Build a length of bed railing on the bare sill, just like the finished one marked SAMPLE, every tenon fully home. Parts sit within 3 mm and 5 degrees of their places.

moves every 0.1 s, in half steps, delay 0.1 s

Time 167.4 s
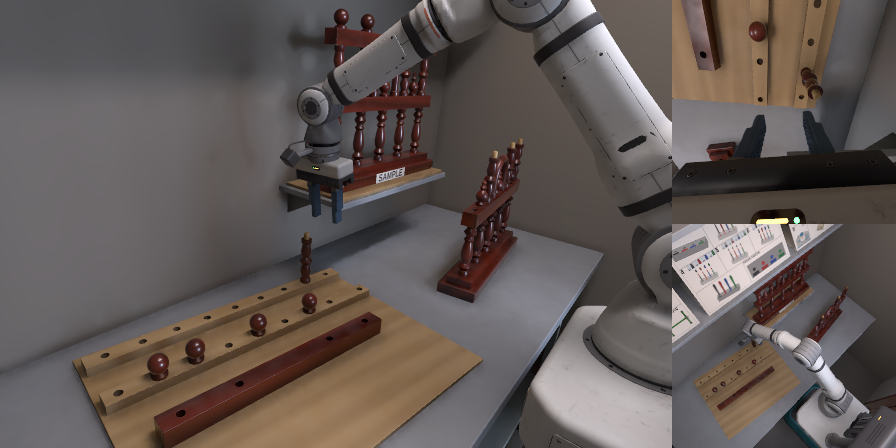C521 R496580458509599511421501561044e562475406

R457538536
R479524519501500501500
hold
hold
hold
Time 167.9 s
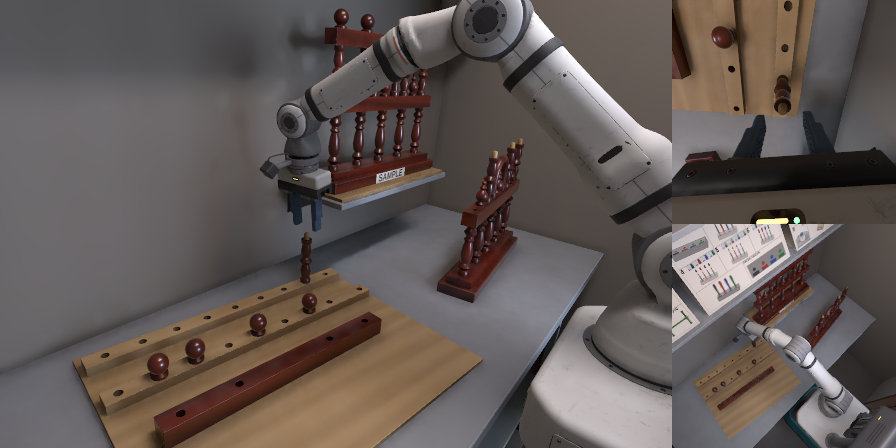C521 R488586464509599511421500561044e553486413

R501520501
R503540500
R503560500
R500566500
R500558500
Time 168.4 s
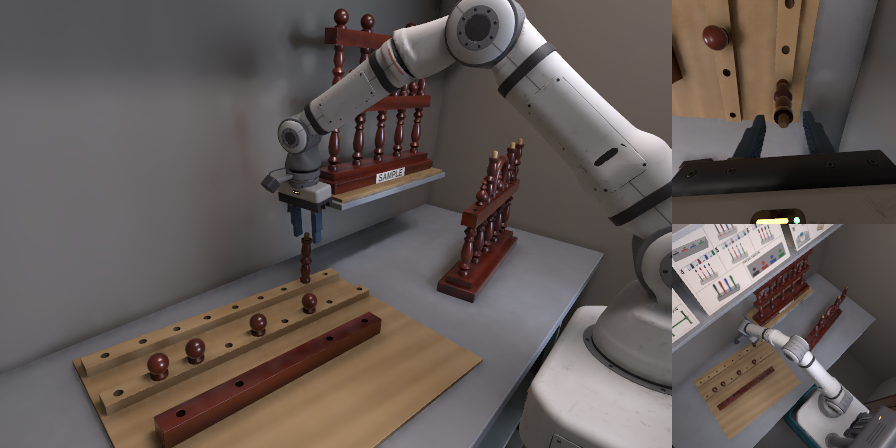C521 R488595464509599511421500561044e551488414

R500542500
R500522500
hold
R500500500
hold
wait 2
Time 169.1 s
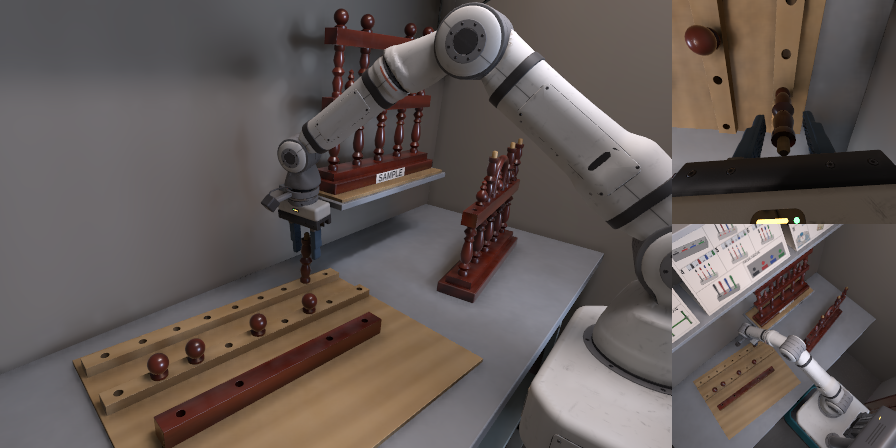C521 R488603464509599511421500561044e548492416

R500498500500500500460
R500498500500500500460
R500500500500500500460
R501500499500500500465
hold
hold
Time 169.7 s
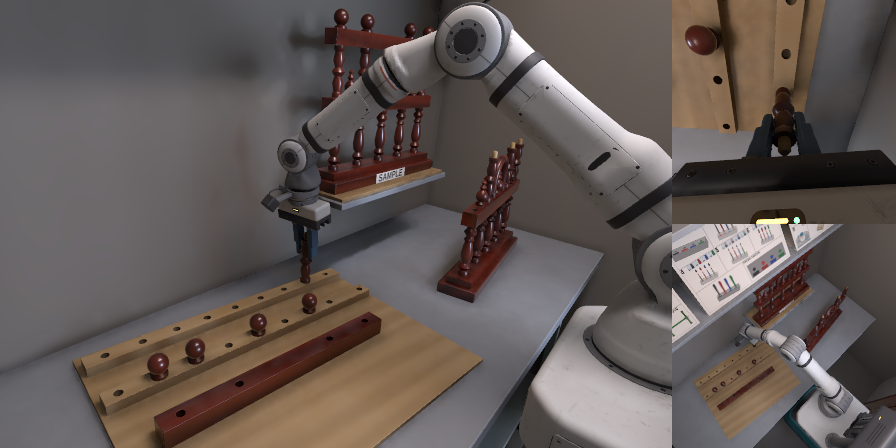C521 R488603464509599511421500561024e548492416

R500490500
R500472500
R500466500
hold
R500496500
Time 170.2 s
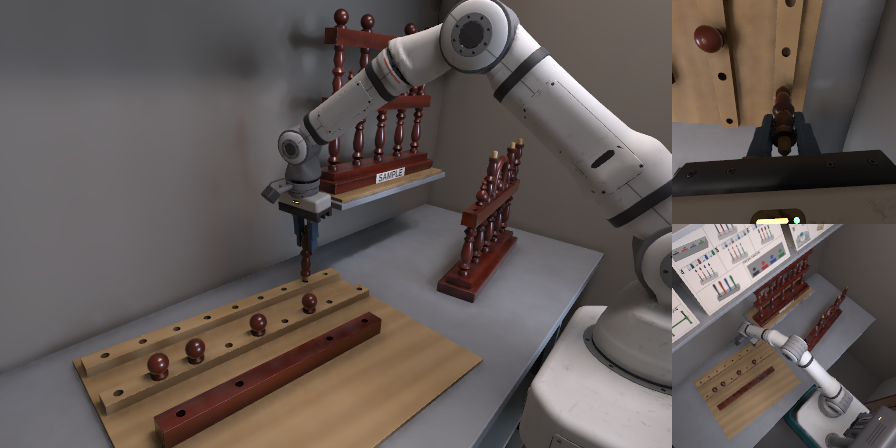C521 R488598464509599511421500561024e550490415

hold
hold
hold
hold
R506480495
R516460488
